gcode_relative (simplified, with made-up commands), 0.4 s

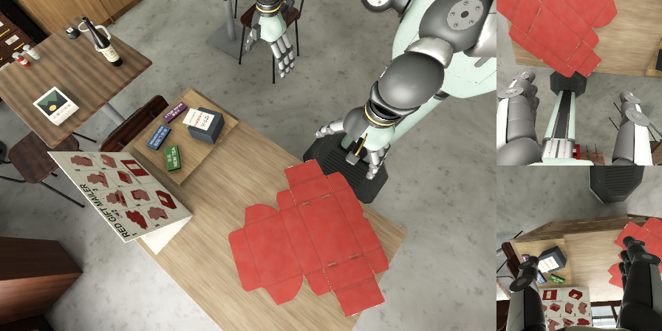R 363 -413 362, 0 0 -100, 0 100 0, 126, tips 0 -75 145, 23 74 147, 0 74 147, -23 74 147. L 497 -66 386, 2 -3 -100, 5 -100 3, 126, tips 0 76 145, 23 -74 147, 0 -74 147, -23 -74 147. Base. Camera 808 -73 894, -24 -28 -93, -64 76 -6

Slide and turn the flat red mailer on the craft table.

T1 G91 G1 X0.9 Y1.3 Z0.2
T2 G91 G1 X73.2 Y55.0 Z-56.3 A-8.5 B-3.5 C11.9 S126.1
